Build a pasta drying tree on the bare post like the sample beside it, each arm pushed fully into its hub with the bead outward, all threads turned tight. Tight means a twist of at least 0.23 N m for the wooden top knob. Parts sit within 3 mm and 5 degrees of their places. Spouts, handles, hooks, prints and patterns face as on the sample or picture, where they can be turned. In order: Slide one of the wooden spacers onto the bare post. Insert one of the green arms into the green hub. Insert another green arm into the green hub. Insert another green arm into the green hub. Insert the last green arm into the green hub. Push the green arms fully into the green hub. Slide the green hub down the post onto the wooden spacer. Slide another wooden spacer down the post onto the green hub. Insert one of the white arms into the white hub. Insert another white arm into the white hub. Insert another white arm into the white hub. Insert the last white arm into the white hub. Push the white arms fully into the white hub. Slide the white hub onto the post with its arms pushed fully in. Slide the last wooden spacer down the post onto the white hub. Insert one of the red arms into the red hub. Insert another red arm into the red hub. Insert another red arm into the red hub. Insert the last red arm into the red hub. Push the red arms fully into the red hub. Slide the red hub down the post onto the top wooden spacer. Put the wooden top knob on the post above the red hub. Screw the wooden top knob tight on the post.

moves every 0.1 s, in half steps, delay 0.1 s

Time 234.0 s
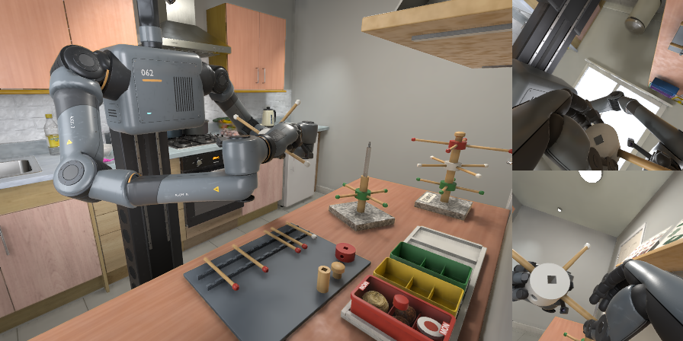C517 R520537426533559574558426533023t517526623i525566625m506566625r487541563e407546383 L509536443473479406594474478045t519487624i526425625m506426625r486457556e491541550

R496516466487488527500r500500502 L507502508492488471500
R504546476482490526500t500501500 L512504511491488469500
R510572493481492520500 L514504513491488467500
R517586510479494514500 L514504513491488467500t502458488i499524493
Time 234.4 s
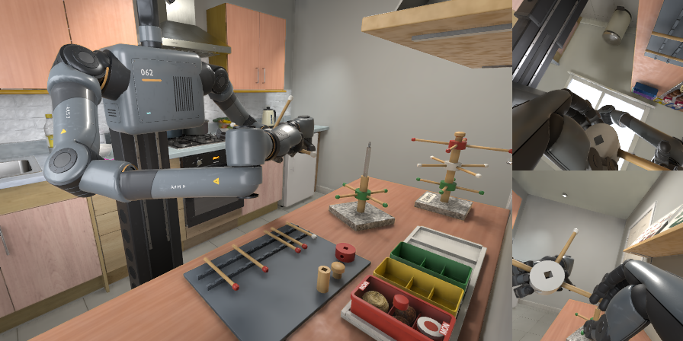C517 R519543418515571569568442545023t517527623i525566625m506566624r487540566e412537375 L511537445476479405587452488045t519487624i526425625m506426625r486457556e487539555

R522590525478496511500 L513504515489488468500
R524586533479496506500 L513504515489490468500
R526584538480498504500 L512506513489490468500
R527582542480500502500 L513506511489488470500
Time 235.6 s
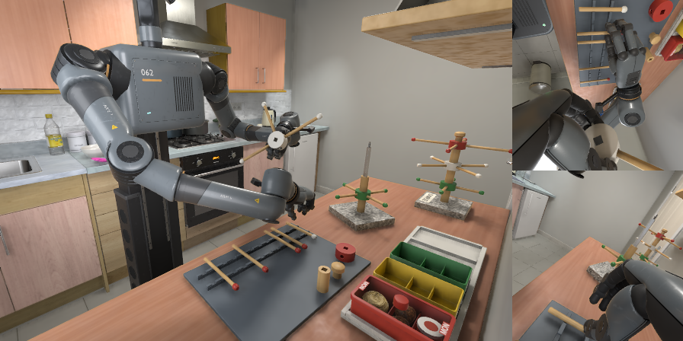C517 R534596442510595529572473564022t517527623i525566625m506566624r487540566e431538392 L518540451481468407535409524045t517487624i526425624m506426625r486457556e468542560

R505538517479506493500 L500502500486490473500
R502520506486504496500 L500500500486490475500
R500508500 L500502500491492482500
R500502500 L499500498495494489500
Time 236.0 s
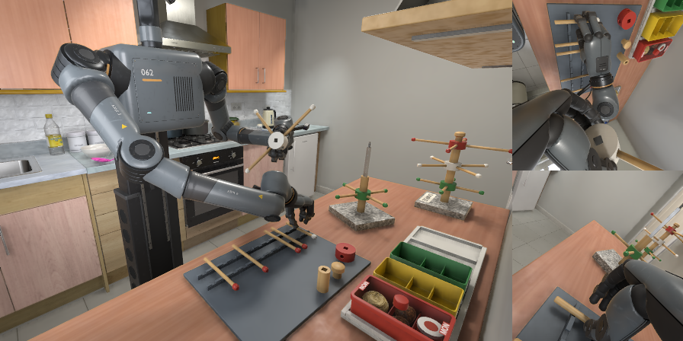C517 R536605446515598512574481565022t517527623i525566625m506566624r487540566e433538396 L518541452481462410512408537045t517487624i526425624m506426625r486457556e458545558

L500500500496498495500
hold
hold
hold
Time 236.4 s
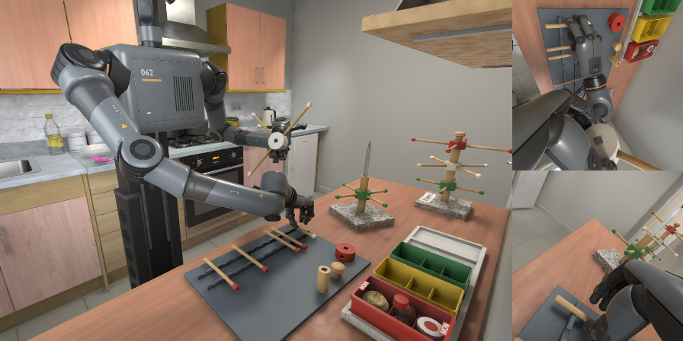C517 R536605446515598512574481565022t517527623i525566625m506566624r487540566e433538396 L518541452481460410508408539045t517487624i526425624m506426625r486457556e457546557

Rt500502500i500496499m500498500
R499504498t500504500m500495500
R500506500i500496500m500496500 Lt503458488
R500506500t500503500i500498500m500499500
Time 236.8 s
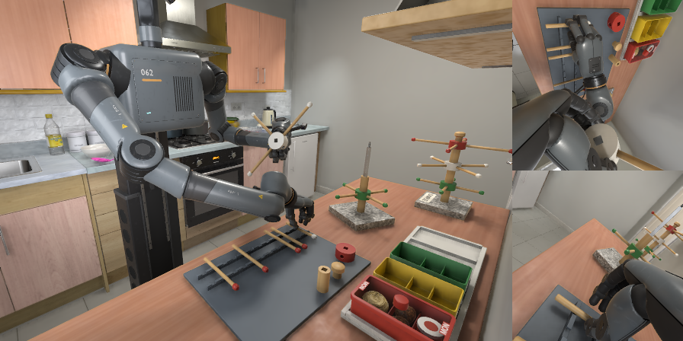C517 R536606446515598512574481565016t517530623i525562624m506562624r487540566e434539396 L518541452481460410508408539045t517487624i526425624m506425625r486457556e457546557

R500506500t501513496i499493498m500495497r500500498
R500508500t500501500i500499500m500499500r500500501
R498508501t501508498i500496499m500495499r500500499
R498508501t500494502i500503501m500502502r500500501
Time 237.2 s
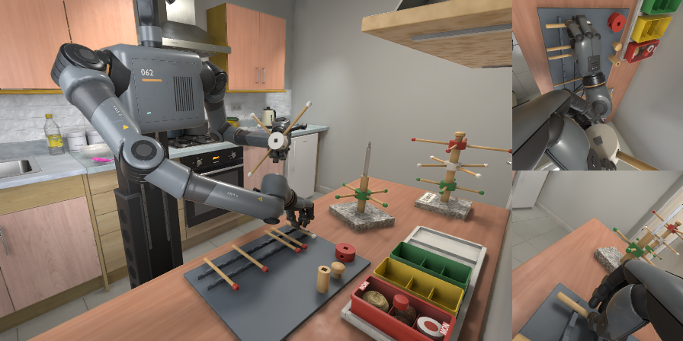C517 R536607446515598512574481565006t517537622i525559624m506560624r487540566e434539397 L518541452481460410508408539045t516487624i526425624m506425625r486457556e457546557

R500508500i500503501m500502501
R500508500t499494502
R500508500
R500508500
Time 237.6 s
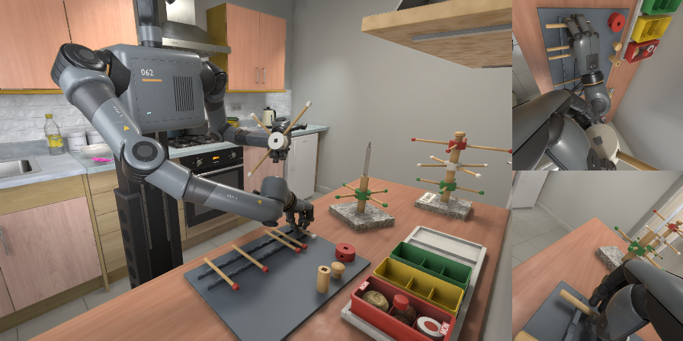C517 R536609446515598513574481565013t517532624i525561625m506561625r487540566e434540398 L518541452481460410508408539045t516487624i526425624m506425625r486457556e457546557

R500506500
R500504500
R500504500
R500506500
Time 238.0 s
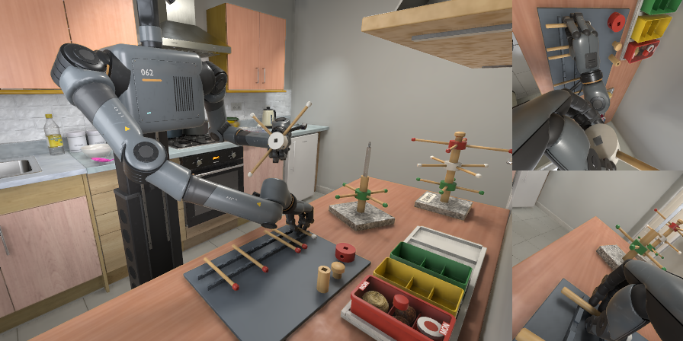C517 R536610446515598513574481565014t517532624i525562625m506561625r487540566e434540399 L518541452481460410508408539045t516487624i526425624m506425625r486457556e457546557

R500508500
R500500500
hold
hold
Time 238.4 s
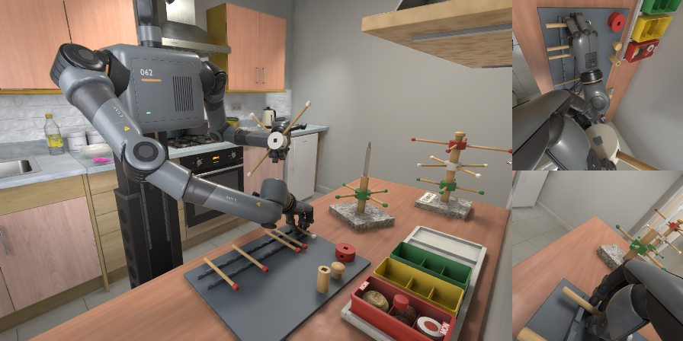C517 R536610446515598512574481565013t516532624i525562625m506561625r487540566e434540399 L518541452481460410508408539045t516487624i526425624m506425625r486457556e457546557

hold
hold
hold
Rt501500500
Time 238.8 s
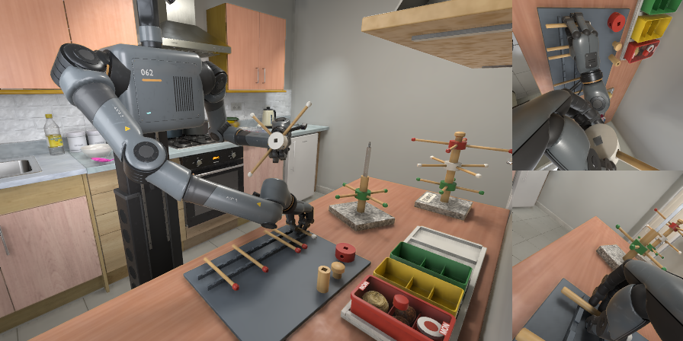C517 R536610446515598513574481565013t517532624i525562625m506561625r487540566e434540399 L518541452481460410508408539045t516487624i526425624m506425625r486457556e457546557

hold
R500496500
hold
hold
hold
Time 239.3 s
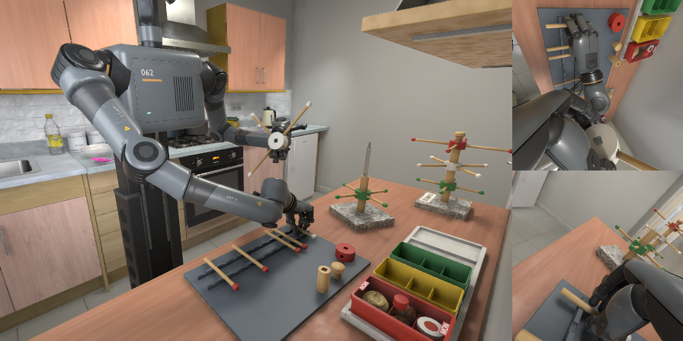C517 R536610446515598513574481565013t517532624i525562625m506561625r487540566e434540399 L518541452481460410508408539045t516487624i526425624m506425625r486457556e457546557

Rt499505500i500495500m500496500 Lt505458487i499523493
Ri499494500m500495500
R498498501t500506500i499494500m500495500
Rt500503499i500498499m500499499
R499500498t502519493i499491496m500492496r500500499
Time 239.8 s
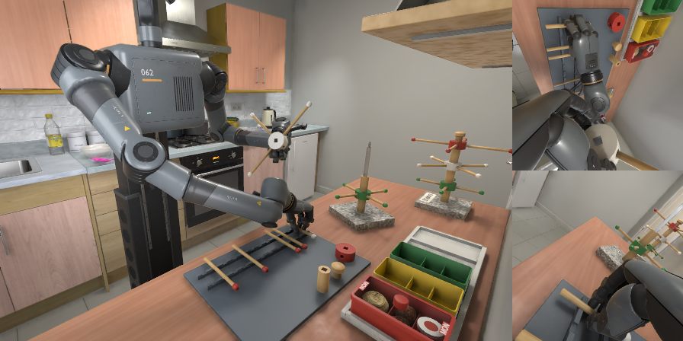C517 R536610446515598513574481565006t516535624i524557626m506558625r487540566e434540399 L518541452481460410508408539045t516488624i526426624m506426625r486457556e457546557

Rt505533484i499484493m500486492r500500497
Rt506539478i498479490m500482489
Rt506537479m500482490r500500497
Rr500500497
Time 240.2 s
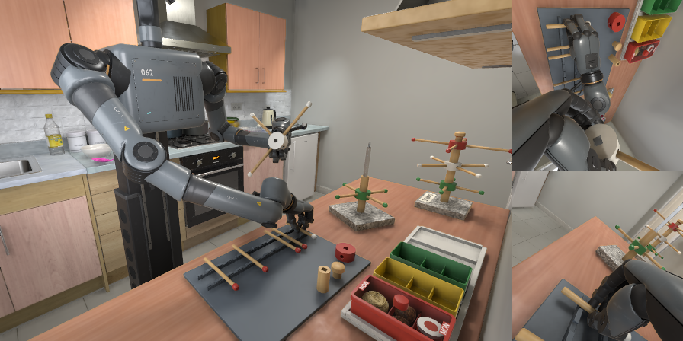C517 R536610446515598513574481565003t516538623i524557625m506557624r487540563e434540399 L518541452481460410508408539045t516488624i526426624m506426625r486457556e457546557

Rr500500497
Ri498478490m500481490r500500497
R500498500
R500492500t507536480r500501497 Lt506457488i499522494
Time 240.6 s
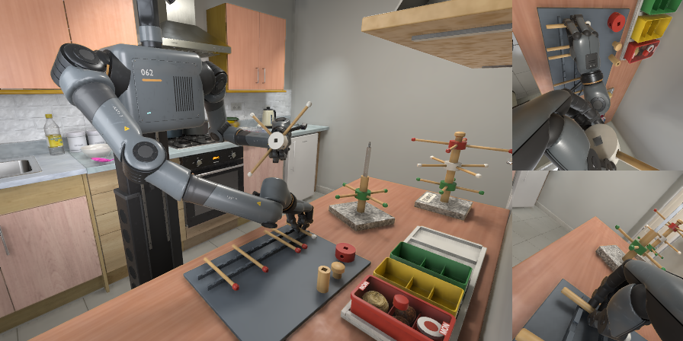C517 R536610446515598513574481565003t516538623i524557625m506557624r487540560e434540399 L518541452481460410508408539045t516488624i526426624m506426625r486457556e457546557

R500484500
R500472500
R497462497506502498500r500501499
R495452491519504494500
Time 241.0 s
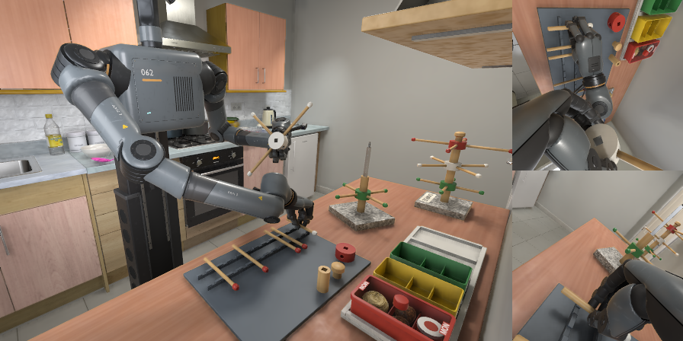C517 R536605446515598513574480565003t516538623i524557625m506557624r487541557e434539396 L518541452481460410508408539045t517488624i526426624m506426625r486457556e457546557

R494446479529506492500
R489438468531508491500
R486432460533510491500
R487426456532510489500
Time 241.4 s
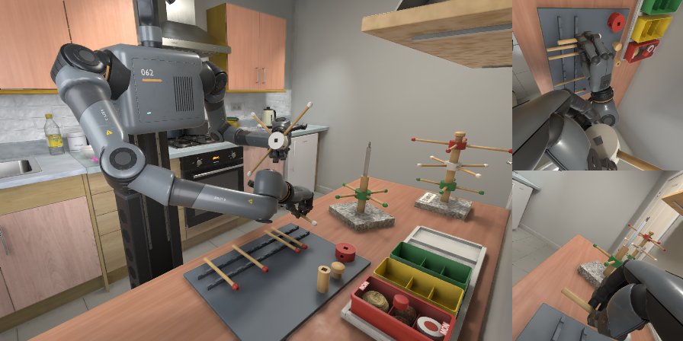C517 R535592442522593531575464555002t516538623i524557625m506557624r487542557e426542391 L518541452481460410508408539045t517488624i526426624m506426625r486457556e457546557

R486420452532508489500
R484416453533508491500
R483414457533508491500
R485414463535510490500
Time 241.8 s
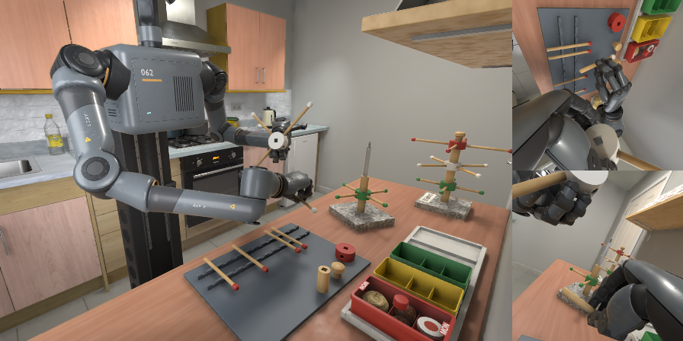C517 R532575432531581550575447539002t516538623i524557625m506557624r487542557e415545387 L518541452481460410508408539045t517488624i526426624m506426625r486457556e457546557

R485416469535510492500
R487424483533508492500e473520514
R491434496531508493500e477524528
R494452514531510491500e481526537
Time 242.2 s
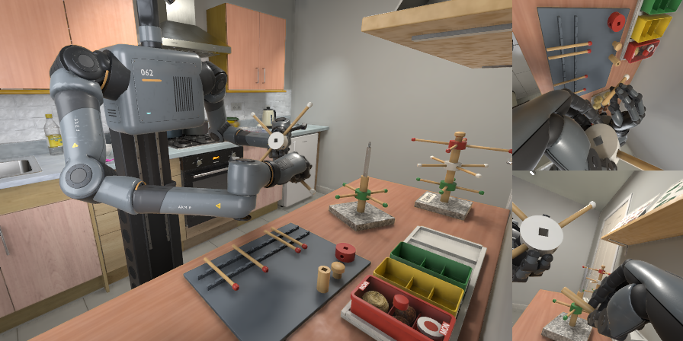C517 R529557427539564566573435520002t516538623i524557625m506557624r487542557e408548387 L518541451481460410508408539045t517488624i526426624m506426625r486457556e457546557

R496468524527508492500e484524538
R498484523520506496500
R499492517512504499500
hold
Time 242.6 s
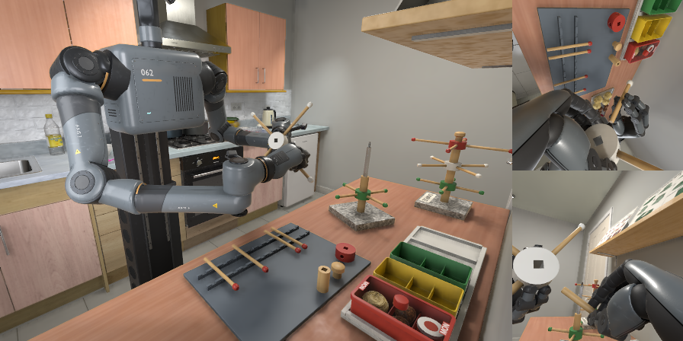C517 R529550432546550573571430503002t516538623i524557625m506557624r487542557e404554395 L518541452481460410508408539045t517488624i526426624m506426625r486457556e457546557

hold
hold
R501500504499498498500
R503498510
R501494512501496498500
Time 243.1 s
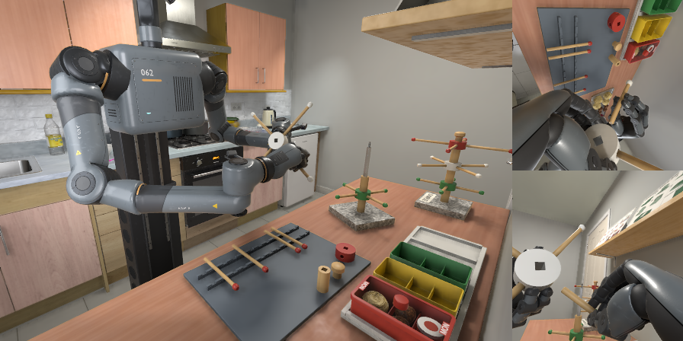C517 R529550433546550574571429503002t516538623i524557625m506557624r487542557e404554395 L518541452481460410508408539045t517488624i526426624m506426625r486457556e457546557

R498494515
R497494511
hold
R498498501
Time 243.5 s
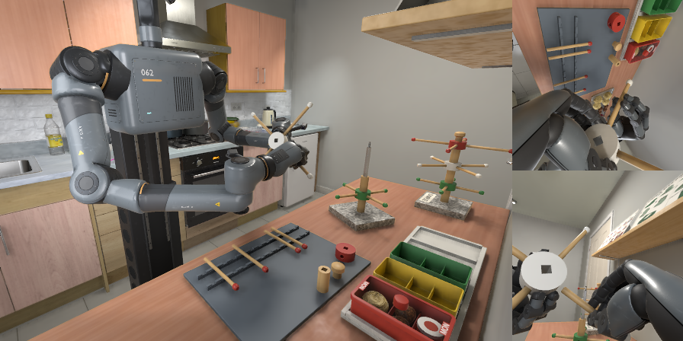C517 R529548436545549575570429504002t516538623i524557625m506557624r487542557e405554396 L518541452481460410508408539045t517488624i526426624m506426625r486457556e457546557

hold
hold
R498500501500498500500
R497498503t508536480i498478489m500481489r500501499
R497496503
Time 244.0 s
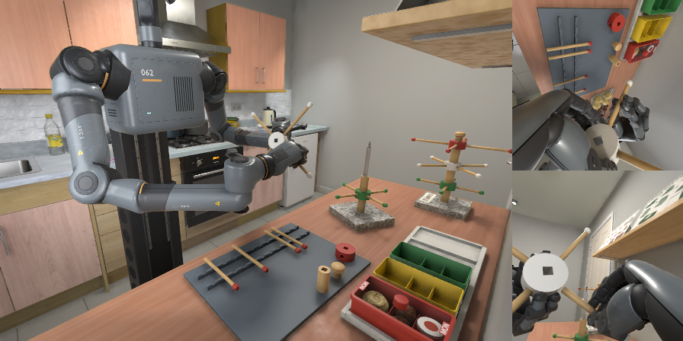C517 R528548436545549575570429505002t516538623i524557625m506557624r487542557e405554396 L518541452481460410508408539045t517488624i526426624m506426625r486457556e457546557

R495494504
R493494506
R493494506
R494494508
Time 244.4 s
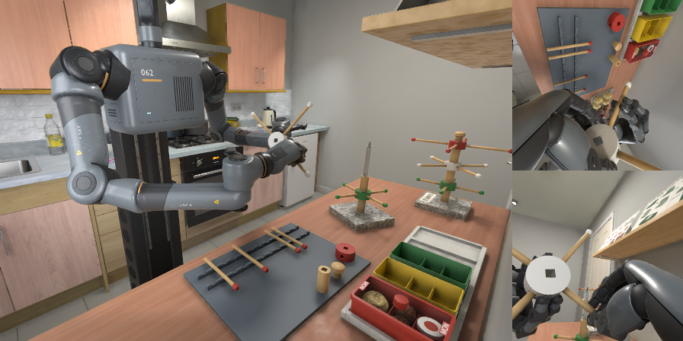C517 R527547436545549575570429504002t517538623i524557625m506557624r486543556e404554395 L518541452481460410508408539045t517488624i526426624m506426625r486457556e457546557

R495494510
R495494510
hold
R496494507 Lt504456487i499521494m499520493
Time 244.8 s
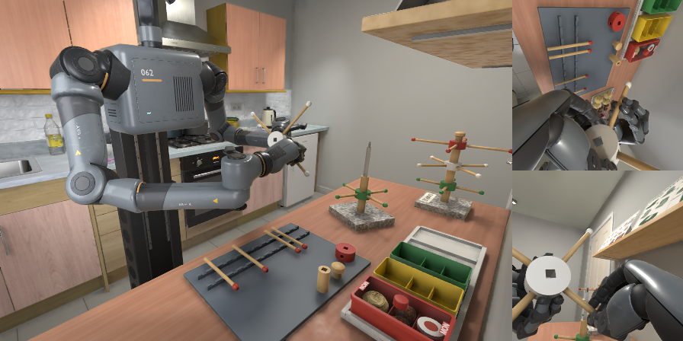C517 R527547437545549575570429504002t516538623i524557625m506557624r486543556e403554395 L518540452481460410508408539045t517489624i526427624m506427624r486457556e457545557

hold
hold
hold
hold
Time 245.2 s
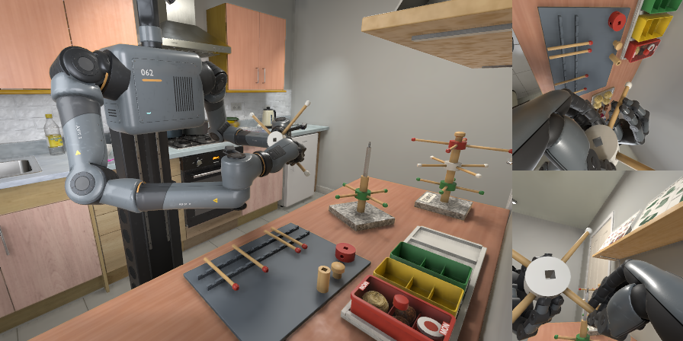C517 R527547437545549575570429504002t516538623i524557625m506557624r486543556e403554395 L518541452481460410508408539045t515489624i526427624m506426624r486457556e457545557

R494496508
R495494510499498496500
R496492509495494491500 Lt507456487i499520494
R498488509492490486500
R500486508489490484500
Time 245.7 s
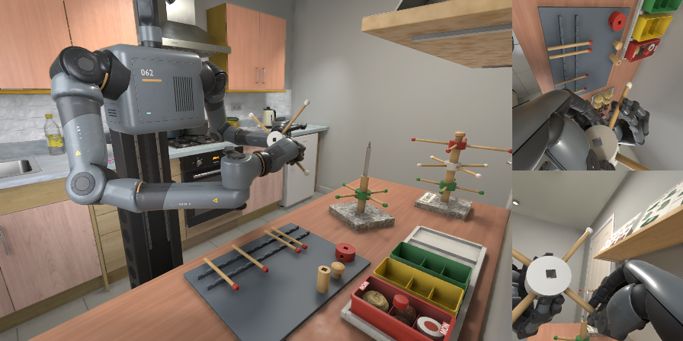C517 R527546437546549574567426507002t516538623i524557625m506557624r486543556e404554396 L517540452481460410508408539045t514489623i526428624m506427624r486457556e457545557

R501486510490492486500
R496494509499498498500 Lt510455487m499520493
R490500509512504511500
R486506508516508520500
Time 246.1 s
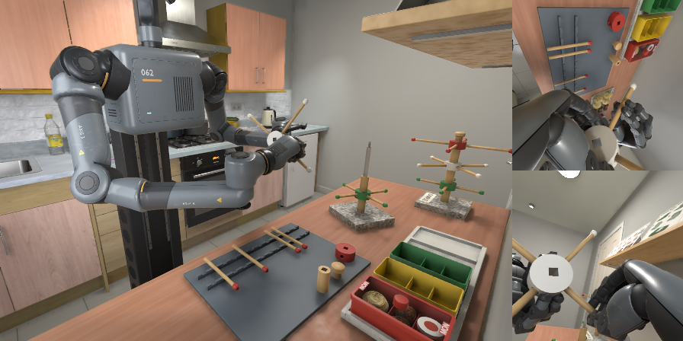C517 R528546437547550573563423512002t517538623i524557625m506556624r486543556e405554396 L518540452481460410508408539045t514489623i526428624m506427624r486457556e457545557

R486506510519508522500
R488504510516508520500
R491502511512506513500 Lt506454487i499519495m499518494
R495494510502498499500e498504507
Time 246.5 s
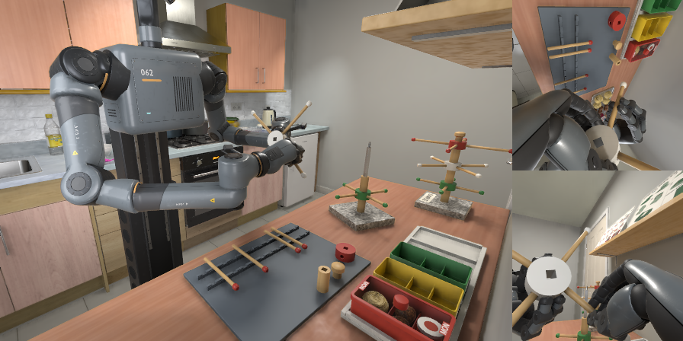C517 R526548437545548576574433498002t516538623i524557625m506556624r486543556e401554394 L517540452481460410508408539045t518490624i526428624m506428624r486457556e457545557

R498488509493492490500e510504512
R502484508487488483500
R505484509486488481500
R502490508
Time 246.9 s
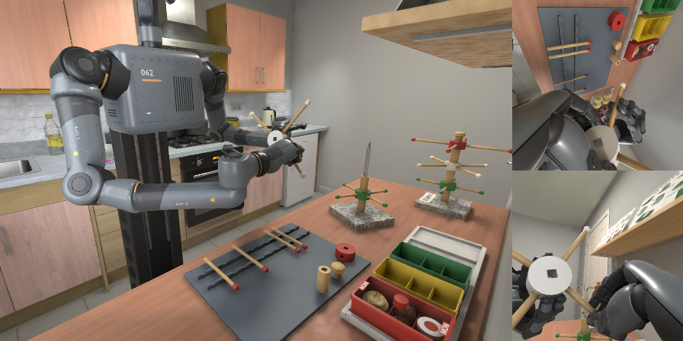C517 R526547437545549575571430503002t517538623i524558625m506556624r486543556e402554395 L518540452481460410508408539045t516490624i526428624m506428624r486457556e457546557

R499496504501498498500
R499498502505500503500i498476488m500483490
R500500500503500503500
hold
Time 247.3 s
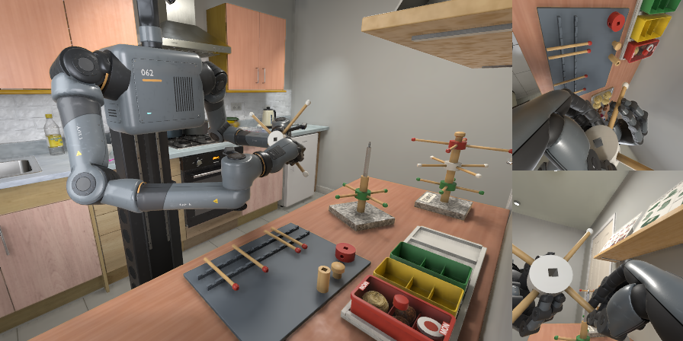C517 R527547437545549575569428505002t517538623i524557625m506556624r486543556e403554396 L518540452481460410508408539045t516490624i526428624m506428625r486457556e457546557

hold
hold
hold
R498492507498496492500
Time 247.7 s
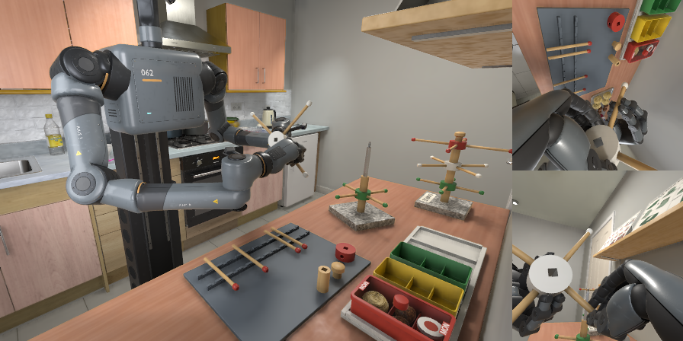C517 R527547437545549575570429505002t517538623i524557625m506556624r486543556e403554396 L518541452481460410508408539045t517490624i526428624m506428625r486457556e457546557

R497486511494492487500
R499484511489490484500
R501484510489490482500
R503484510489490482500
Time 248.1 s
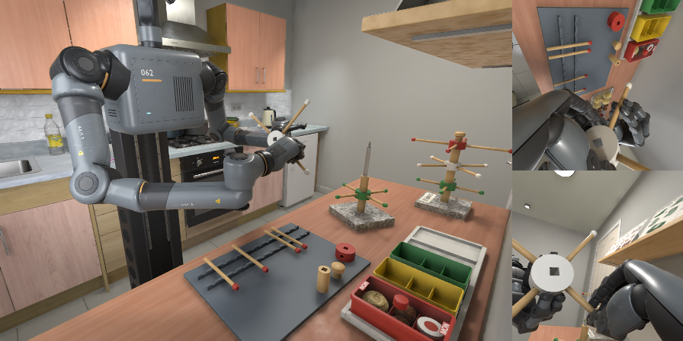C517 R527546437546549574563423512002t517538623i524557625m506556624r486543556e405554396 L518540452481460410508408539045t515490624i526428624m506428625r486457556e457546557

R500486508492490486500e513492496
R496494507501498498500e500492485
R492502507510504512500e483498486
R486506508514508521500
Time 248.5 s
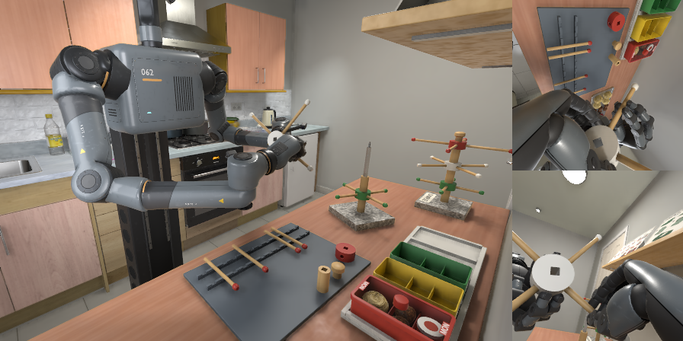C517 R528545437546549574561422514002t517538623i524557625m506556624r486543556e406553395 L518540452481460410508408539045t516490624i526428624m506428625r486457556e456545557

R484506511517510522500
R486504510516508520500
R491502511512506513500
R495496510502498501500
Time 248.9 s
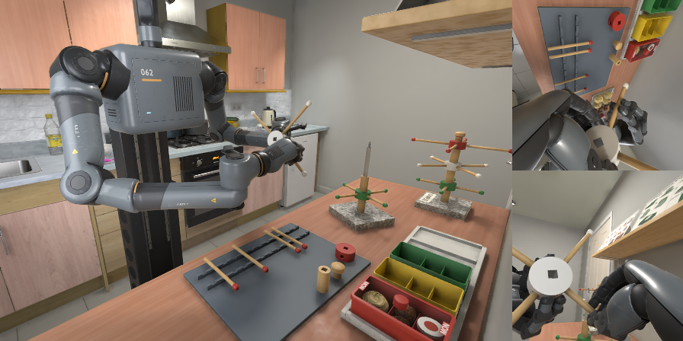C517 R526547438545548575572431501002t516538623i524557625m506556624r486543556e401553393 L517540452481460410508408539045t517490624i526428624m506428625r486457556e457545557

R500490508493492490500
R504484507486488481500
R504484507488488479500
R502490506
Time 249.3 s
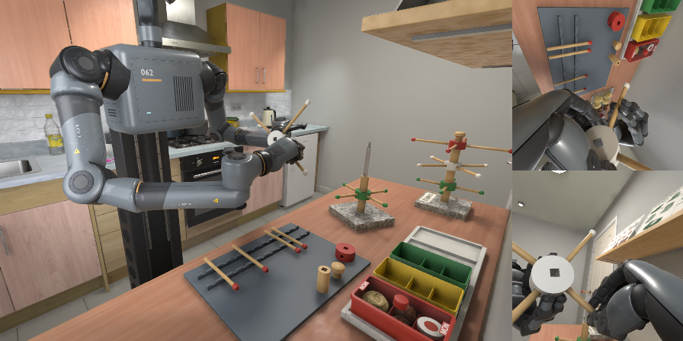C517 R526546437545549574566425509002t517538623i524557625m506556624r486543556e403553393 L518540452481460410508408539045t516490624i526428624m506428625r486457556e457545557

R499496504500498500500
R499500502503500503500
R500502500503500503500
hold
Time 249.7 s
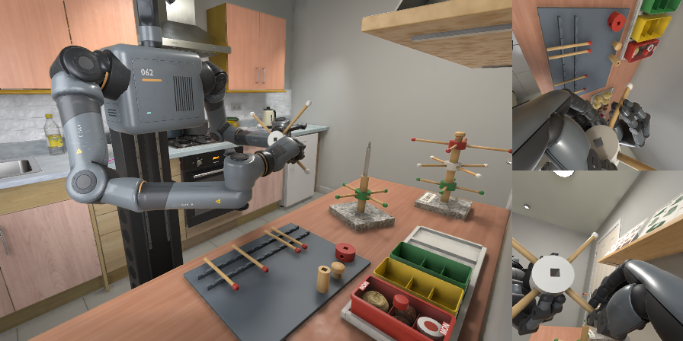C517 R527546437545548575565424510002t517538623i524557625m506556624r486543556e405553394 L518540452481460410508408539045t517490624i526428624m506428625r486457556e457545557

R501500502
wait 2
Rt505528487i499482492m500487493
R500498500t501510497i499494498m500496498
Rt500499500i500501500m500501500
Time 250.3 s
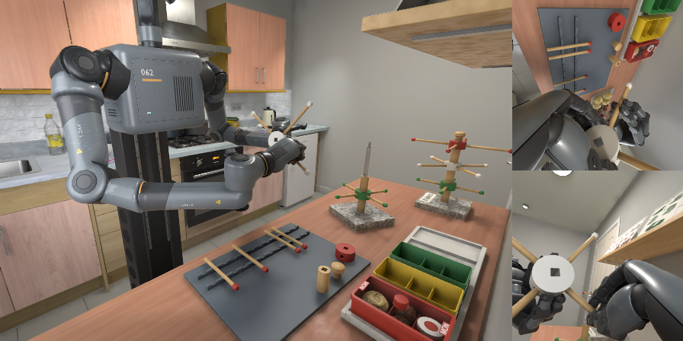C517 R527547437545549575565425509003t517538623i524557625m506556624r486543556e405553394 L518541452481460410508408539045t518490624i526428624m506428625r486457556e457545557

R500498500t500499500i500501500m500501500
R497496497t500499500i500502500m500502500
R493492490t500499500i500502500m500502500
R488486479t501495499i500505500m500505500r500499502
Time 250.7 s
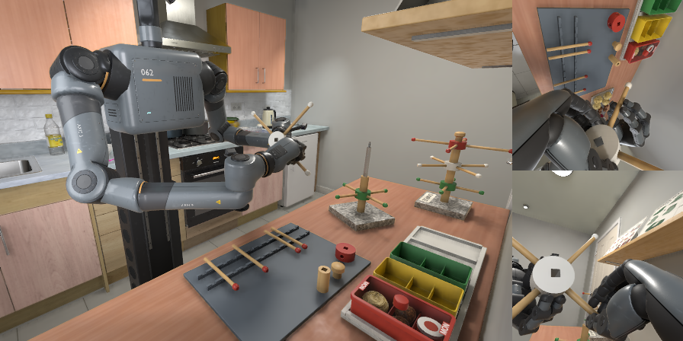C517 R527546437545548575565425510007t517535624i525559625m506558624r486543556e405553394 L518541452481460410508408539045t518489624i526427624m506428625r486457556e457546557

R481480470498500501500t500492500i501506500m500507500r500499505
R470474461493494504500r500499505 L497500497503500503500
R458468454487488506500t500497500r500499505 L490500495508502506500
R443464448485486506500t500499500r500499505e469462436 L472504481516502512500
